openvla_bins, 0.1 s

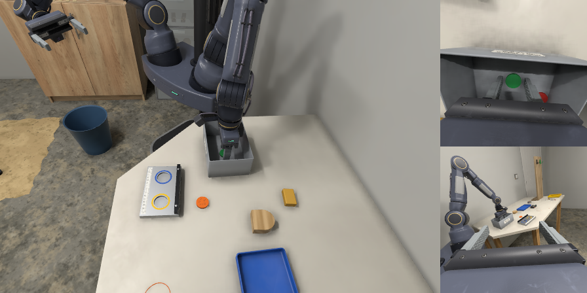R -472 -334 706, 76 55 -34, -65 62 -45, 110. L 16 15 756, -7 67 74, -13 -74 66, 46. Camera 1341, 7 -68 -73

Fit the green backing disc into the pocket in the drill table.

128 128 128 128 128 128 255 128 128 128 127 128 128 91
